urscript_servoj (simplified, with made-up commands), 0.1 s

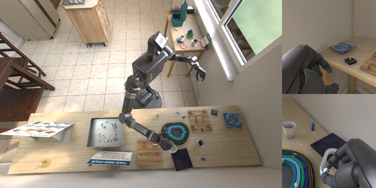R joints 31 50 -10 95 61 -65 27, 554 -357 146, 17 42 -89, 98 -15 11, 0, tips 15 37 124, 16 58 125, 6 45 63, -10 43 56, -22 42 50. L joints -13 38 27 130 56 -52 31, 421 330 176, 49 -49 -72, -87 -28 -40, 13, tips 15 -27 125, 15 -67 126, 7 -43 74, -10 -41 66, -21 -39 59. Torso joints 305. Base. Camera 400 -514 1154, -30 29 -91, 73 69 -2
right: servoj([0.5379, 0.8722, -0.1665, 1.6551, 1.0630, -1.1367, 0.4745])
right: rq_move(255)
right: set_thumb([0.015, 0.037, 0.124])
right: set_index([0.016, 0.058, 0.125])
right: set_middle([0.006, 0.045, 0.063])
right: set_ring([-0.010, 0.043, 0.056])
right: set_little([-0.022, 0.042, 0.050])
left: servoj([-0.2187, 0.6560, 0.4793, 2.2767, 0.9761, -0.9125, 0.5351])
left: rq_move(220)
left: set_thumb([0.015, -0.027, 0.125])
left: set_index([0.015, -0.067, 0.126])
left: set_middle([0.007, -0.043, 0.074])
left: set_ring([-0.010, -0.041, 0.066])
left: set_little([-0.021, -0.039, 0.059])
set_torso([0.305])
set_base([0.000, 0.000, 0.0000])

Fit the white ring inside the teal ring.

right: servoj([0.5979, 0.8517, -0.2120, 1.5985, 1.1929, -1.1876, 0.2946])
right: rq_move(254)
right: set_thumb([0.016, 0.049, 0.119])
right: set_index([0.018, 0.046, 0.121])
right: set_ring([-0.011, 0.042, 0.056])
